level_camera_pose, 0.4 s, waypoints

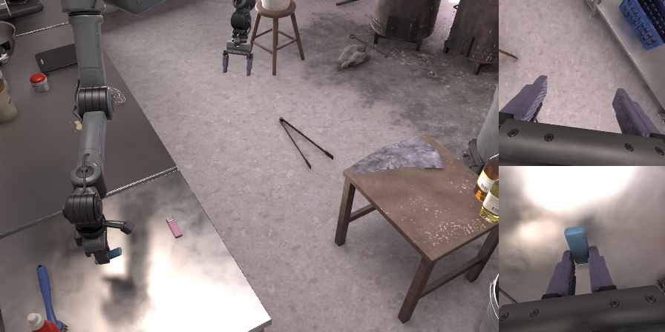R -418 1019 695, -5 100 6, 19 7 -98, 23. L -89 1110 1676, -12 90 -41, -96 0 29, 94. Base. Camera 1990, -2 71 71, 100 3 0
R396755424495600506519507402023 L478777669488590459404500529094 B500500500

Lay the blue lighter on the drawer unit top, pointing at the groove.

R390755427489598518463513408000
